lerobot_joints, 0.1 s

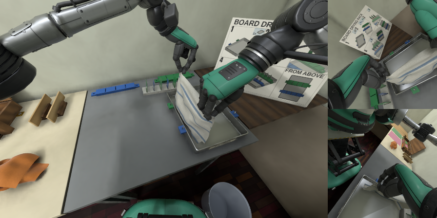R joints 85 57 -50 119 117 -88 -45, 401 -118 136, 0 1 -100, -32 95 1, 0, tips 18 39 123, 23 55 124, 4 45 125, -10 43 56, -22 42 51. L joints 115 21 -84 77 105 -65 -15, 591 -58 160, -1 1 -100, -33 94 1, 0, tips 13 -40 122, 25 -48 125, 5 -54 123, -10 -43 56, -22 -42 51. Torso joints 124. Base. Head 1 32. Camera 214 2 371, 65 2 -76, 2 -100 -1
{"right_j1.pos": 85.2, "right_j2.pos": 57.0, "right_j3.pos": -50.3, "right_j4.pos": 119.5, "right_j5.pos": 117.4, "right_j6.pos": -87.9, "right_j7.pos": -44.7, "right_grip.pos": 0, "right_thumb_x.pos": 18.0, "right_thumb_y.pos": 39.2, "right_thumb_z.pos": 122.7, "right_index_x.pos": 23.5, "right_index_y.pos": 54.8, "right_index_z.pos": 124.0, "right_middle_x.pos": 4.0, "right_middle_y.pos": 45.4, "right_middle_z.pos": 124.5, "right_ring_x.pos": -10.0, "right_ring_y.pos": 42.7, "right_ring_z.pos": 56.1, "right_little_x.pos": -21.7, "right_little_y.pos": 41.5, "right_little_z.pos": 51.2, "left_j1.pos": 115.5, "left_j2.pos": 21.1, "left_j3.pos": -83.7, "left_j4.pos": 77.2, "left_j5.pos": 105.0, "left_j6.pos": -65.4, "left_j7.pos": -14.9, "left_grip.pos": 0, "left_thumb_x.pos": 13.1, "left_thumb_y.pos": -40.2, "left_thumb_z.pos": 122.1, "left_index_x.pos": 24.7, "left_index_y.pos": -47.9, "left_index_z.pos": 124.8, "left_middle_x.pos": 5.5, "left_middle_y.pos": -54.2, "left_middle_z.pos": 122.6, "left_ring_x.pos": -10.3, "left_ring_y.pos": -42.6, "left_ring_z.pos": 55.9, "left_little_x.pos": -21.8, "left_little_y.pos": -41.6, "left_little_z.pos": 50.7, "t1.pos": 124.4, "forward.pos": 0.0, "left.pos": 0.0, "turn_left.pos": 0.0, "pan.pos": 1.4, "tilt.pos": 32.4}

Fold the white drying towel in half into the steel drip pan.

{"right_j1.pos": 82.7, "right_j2.pos": 59.3, "right_j3.pos": -50.5, "right_j4.pos": 119.2, "right_j5.pos": 116.5, "right_j6.pos": -87.6, "right_j7.pos": -48.3, "right_grip.pos": 0, "right_thumb_x.pos": 16.6, "right_thumb_y.pos": 49.5, "right_thumb_z.pos": 118.5, "right_index_x.pos": 22.4, "right_index_y.pos": 49.9, "right_index_z.pos": 122.1, "right_middle_x.pos": 4.7, "right_middle_y.pos": 39.0, "right_middle_z.pos": 120.3, "right_ring_x.pos": -10.1, "right_ring_y.pos": 43.0, "right_ring_z.pos": 55.9, "right_little_x.pos": -21.0, "right_little_y.pos": 40.7, "right_little_z.pos": 52.1, "left_j1.pos": 114.8, "left_j2.pos": 18.5, "left_j3.pos": -85.8, "left_j4.pos": 74.8, "left_j5.pos": 104.9, "left_j6.pos": -62.8, "left_j7.pos": -15.4, "left_grip.pos": 0, "left_thumb_x.pos": 16.6, "left_thumb_y.pos": -49.5, "left_thumb_z.pos": 118.8, "left_index_x.pos": 21.0, "left_index_y.pos": -38.9, "left_index_z.pos": 121.1, "left_middle_x.pos": 5.4, "left_middle_y.pos": -53.0, "left_middle_z.pos": 122.1, "left_ring_x.pos": -10.5, "left_ring_y.pos": -42.3, "left_ring_z.pos": 56.1, "left_little_x.pos": -21.3, "left_little_y.pos": -41.3, "left_little_z.pos": 50.9, "t1.pos": 123.2, "forward.pos": 0.0, "left.pos": 0.0, "turn_left.pos": 0.0, "pan.pos": 1.4, "tilt.pos": 32.4}
